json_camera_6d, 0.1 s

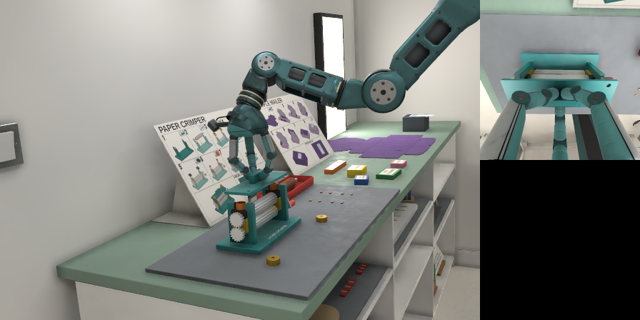R 33 32 1171, 14 98 16, 84 -20 50, 12, tips 0 -12 150, 10 5 150, -17 10 153. Base. Camera 1277, -7 -98 -19
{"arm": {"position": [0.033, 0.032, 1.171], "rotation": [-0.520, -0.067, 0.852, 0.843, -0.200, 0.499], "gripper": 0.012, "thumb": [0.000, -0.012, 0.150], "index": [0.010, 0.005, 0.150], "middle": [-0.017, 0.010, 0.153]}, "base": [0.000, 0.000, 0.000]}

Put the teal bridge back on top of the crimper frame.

{"arm": {"position": [0.033, 0.032, 1.170], "rotation": [-0.519, -0.064, 0.853, 0.842, -0.208, 0.497], "gripper": 0.000, "thumb": [0.000, -0.006, 0.147], "index": [0.001, 0.001, 0.144], "middle": [-0.002, 0.002, 0.144]}, "base": [0.000, 0.000, 0.000]}
